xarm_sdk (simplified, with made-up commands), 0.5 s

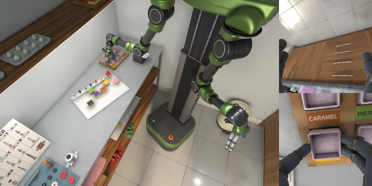R 237 -694 52, 0 0 -100, -95 -30 0, 50, tips 0 -34 145, 12 34 147, -12 34 146. L 174 520 214, 21 37 -90, -97 16 -16, 126, tips 0 75 145, 12 -74 147, -12 -74 147. Base. Camera 773 397 1119, -37 -46 -81, -75 66 -3
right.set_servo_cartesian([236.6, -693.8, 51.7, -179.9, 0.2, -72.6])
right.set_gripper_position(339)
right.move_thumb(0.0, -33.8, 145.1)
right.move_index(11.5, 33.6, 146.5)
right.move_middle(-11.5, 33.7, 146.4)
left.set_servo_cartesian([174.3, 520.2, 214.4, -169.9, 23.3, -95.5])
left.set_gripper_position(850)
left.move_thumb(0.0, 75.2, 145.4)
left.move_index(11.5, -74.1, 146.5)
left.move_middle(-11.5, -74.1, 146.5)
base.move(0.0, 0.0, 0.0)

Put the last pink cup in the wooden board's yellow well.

right.set_servo_cartesian([236.6, -693.7, 41.6, -179.9, 0.1, -72.6])
right.set_gripper_position(242)
right.move_thumb(0.0, -33.3, 145.1)
right.move_index(11.5, 32.1, 146.5)
right.move_middle(-11.5, 32.2, 146.4)
left.set_servo_cartesian([174.3, 520.3, 214.4, -170.0, 23.2, -95.5])
